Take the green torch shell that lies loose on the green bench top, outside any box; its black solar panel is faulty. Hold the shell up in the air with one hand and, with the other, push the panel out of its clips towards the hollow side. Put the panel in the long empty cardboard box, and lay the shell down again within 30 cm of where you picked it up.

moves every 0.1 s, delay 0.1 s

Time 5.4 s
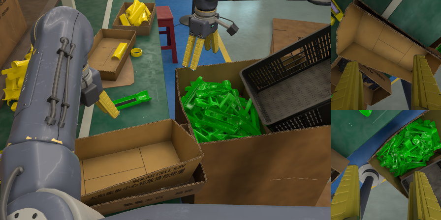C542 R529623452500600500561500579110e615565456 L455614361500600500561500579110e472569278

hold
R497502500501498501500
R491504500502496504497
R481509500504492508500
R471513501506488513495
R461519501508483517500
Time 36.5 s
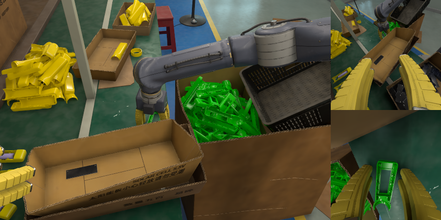C542 R488672421500600506402499520063e570586409 L433596322543554572585501448060e480587239

R501479499
R501470497e505482519
R503461495500500499500
R505456493
R506455491
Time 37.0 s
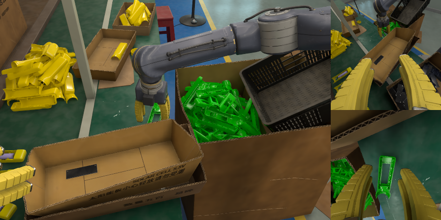C542 R489659419500600507402499519063e572579417 L433596322543554572585501448060e480587239

R507457492
R505466492
R504477495
R502489497
hold
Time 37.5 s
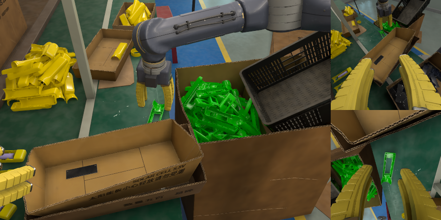C542 R492640415500600507402499519063e575569426 L433596322543554572585501448060e480587239

hold
R500500500500500500500
hold
hold
hold
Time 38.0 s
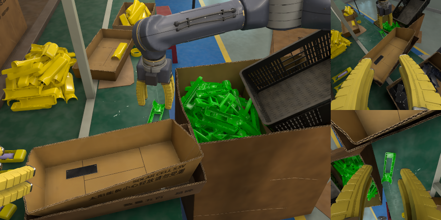C542 R492639415501600506402499519063e576569426 L433596322543554572585501448060e480587239

hold
hold
hold
hold
hold
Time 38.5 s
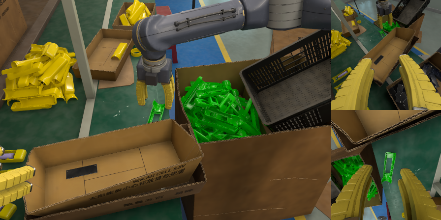C542 R492639415501600506402499519063e576569426 L433596322543554572585501448060e480587239

done
